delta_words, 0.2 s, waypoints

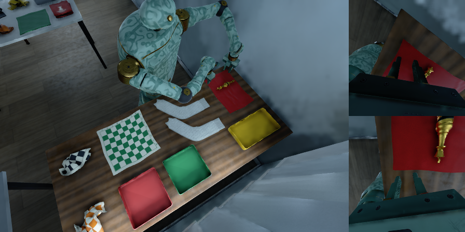R 236 956 732, 15 98 10, 67 -3 -74, 32. L 406 955 837, 0 100 -1, 76 -1 -66, 31. Base. Camera 1005, 0 91 42, 100 0 0

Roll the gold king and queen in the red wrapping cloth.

R right 13 down 8 away 20 tipaway 1 cw 6 L left 1 down 7 away 8 cw 9 B500500500
